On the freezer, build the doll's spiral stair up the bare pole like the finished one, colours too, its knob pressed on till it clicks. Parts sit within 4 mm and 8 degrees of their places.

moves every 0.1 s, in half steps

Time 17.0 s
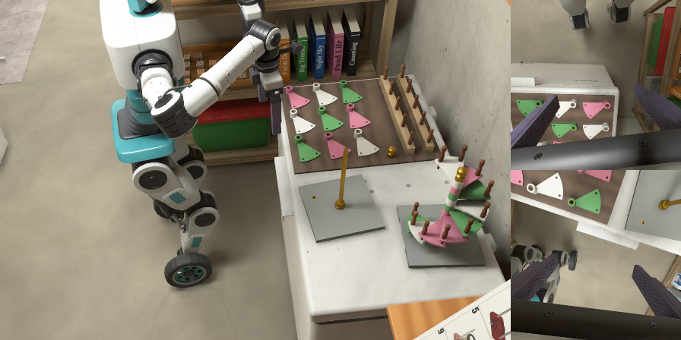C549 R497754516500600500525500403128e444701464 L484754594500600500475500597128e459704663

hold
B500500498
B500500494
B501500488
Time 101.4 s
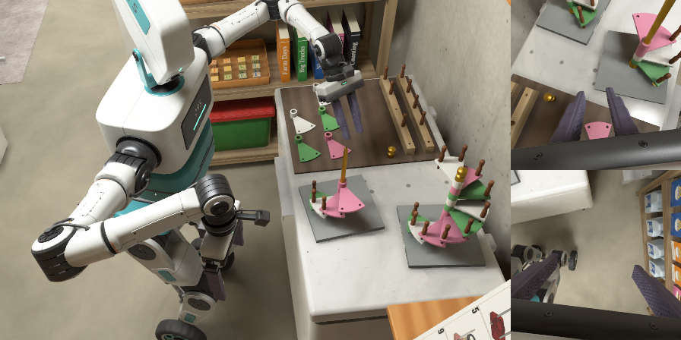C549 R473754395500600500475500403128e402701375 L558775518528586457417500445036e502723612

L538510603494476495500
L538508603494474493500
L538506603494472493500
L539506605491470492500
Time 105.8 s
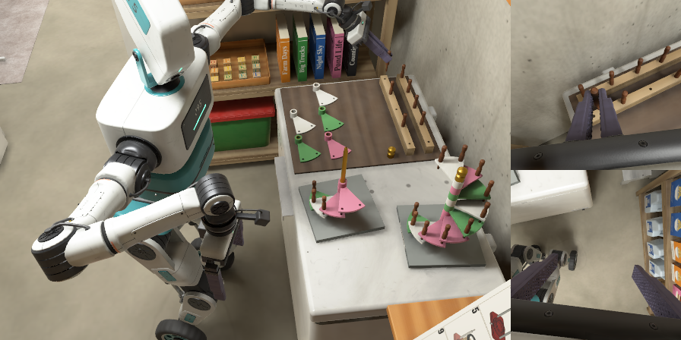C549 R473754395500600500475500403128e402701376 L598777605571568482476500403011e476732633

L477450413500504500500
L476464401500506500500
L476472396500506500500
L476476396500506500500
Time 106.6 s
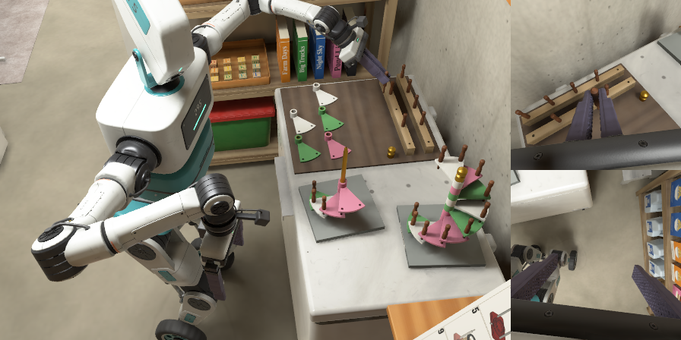C549 R473754395500600500475500403128e402701376 L587765561569568476467500406011e484729628

L476478395500508500500
L476478395500508500500
L474478395500508500500e550484456
L475478397500508500500e547480455
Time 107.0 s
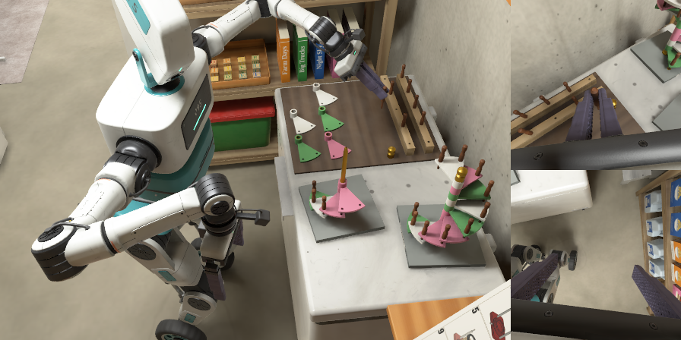C549 R473753395500600500475500403128e402701376 L581760538568568472462501408011e495727621

L474478395498508501500e550484448
L472478396498510501500e548482442
L473476398500510500500
L471476398500510500500
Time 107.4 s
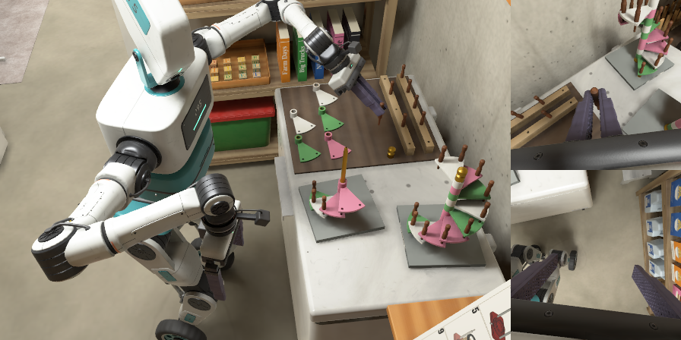C549 R473754395500600500475500403128e402701376 L575755515566568468456500410011e505723608

L471476398500508500500
L471478398500508500500
L468478397500510500500e532474424
L464480398500510500500
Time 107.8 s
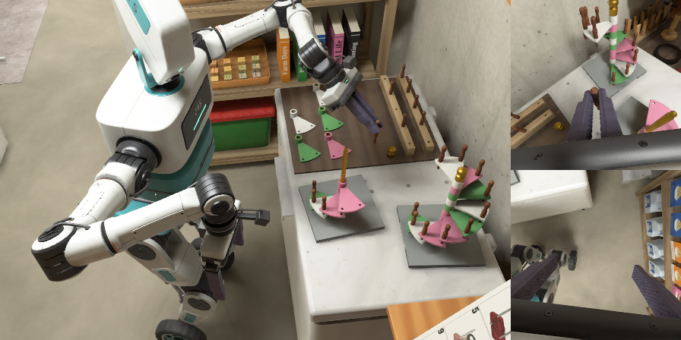C549 R473753395500600500475500403128e402701376 L568750492563569464450501413011e513718592

L462482398500510500500
L459486400500512500500
L455492401500512500500
L450504404500512500500
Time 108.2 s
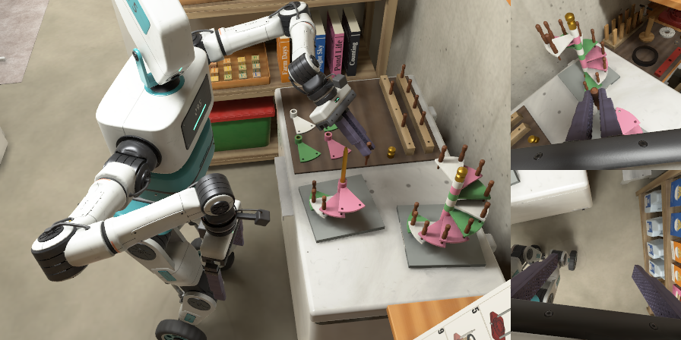C549 R473754395500600500475500403128e402701376 L558748470560569459443501418011e518715574

L444520412500512500500e505494430
L441546432500510500500
L442566452500510500500
L457580475
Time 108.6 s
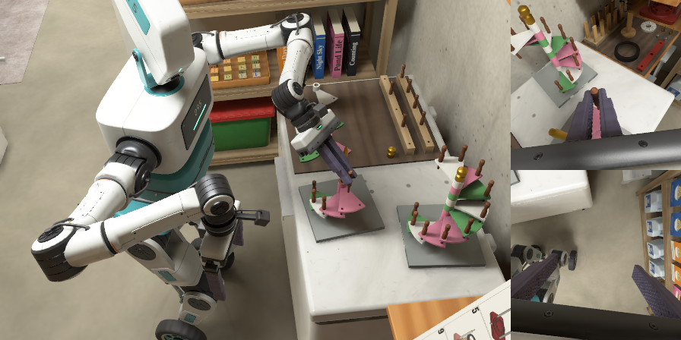C549 R473754395500600500475500403128e402701376 L546759457557569455437501422011e519716562

L473580491
L487564499500502500500
L496542501
L501520502502500501500
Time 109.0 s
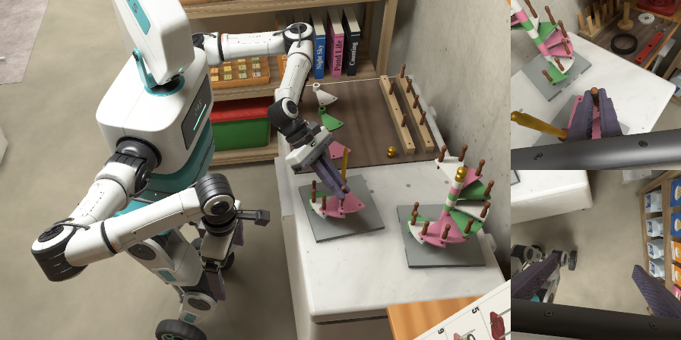C549 R473753395500600500475500403128e402701376 L543771457556569455436501423011e520724561

hold
L500500500500500500500
hold
hold
L502500499500500500506
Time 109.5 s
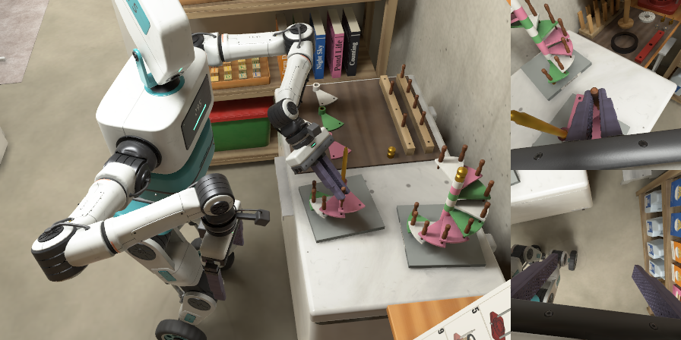C549 R473754395500600500475500403128e402701376 L544771457556569455436502423011e520724561

L504504499
L504508499
L502510499
L502510499
